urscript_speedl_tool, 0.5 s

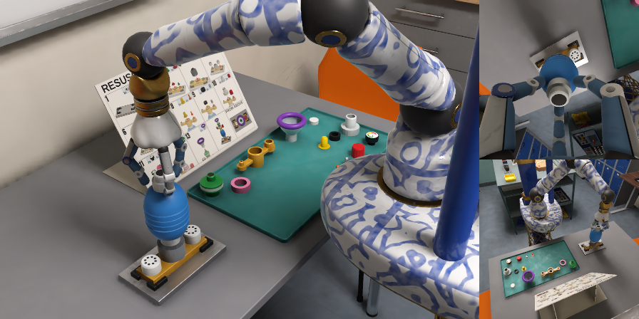R -167 612 868, 0 100 0, 99 0 -12, 51, tips 0 -33 146, 29 17 146, -29 17 146. Base. Camera 833, -2 55 83, 100 3 0

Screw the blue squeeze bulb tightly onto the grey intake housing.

speedl(in_tool([0.000, 0.000, -0.003, 0.00, 0.02, -1.88]), a=5)
rq_move(163)
set_thumb([0.000, 0.000, 0.000])
set_index([0.000, 0.000, 0.000])
set_middle([0.000, 0.000, 0.000])
set_base([0.000, 0.000, 0.000])
